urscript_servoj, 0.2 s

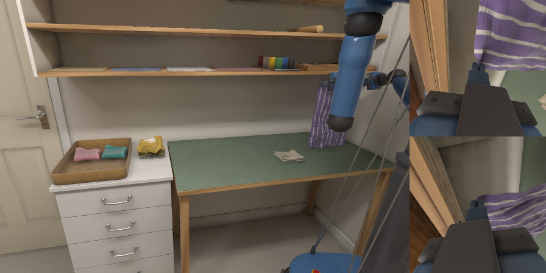R joints -5 -2 128 9 -54 82, 588 -142 428, 93 21 -31, -30 -7 -95, 3. L joints -33 -3 129 -47 -69 -52, 535 99 428, 93 21 -31, -30 -6 -95, 2. Torso joints 841. Base. Camera -848 753 620, 93 2 -36, 3 -100 2
servoj([-0.0860, -0.0396, 2.2355, 0.1654, -0.9479, 1.4319]) # right
rq_move(248) # right
servoj([-0.5844, -0.0530, 2.2503, -0.8232, -1.2112, -0.9051]) # left
rq_move(248) # left
set_torso([0.841])
set_base([0.000, 0.000, 0.0000])

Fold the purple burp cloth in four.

servoj([-0.0944, -0.0239, 2.1995, 0.1583, -0.9191, 1.4334]) # right
rq_move(255) # right
servoj([-0.5635, -0.0493, 2.2209, -0.8234, -1.1679, -0.8886]) # left
rq_move(255) # left
set_base([0.000, 0.000, 0.0004])
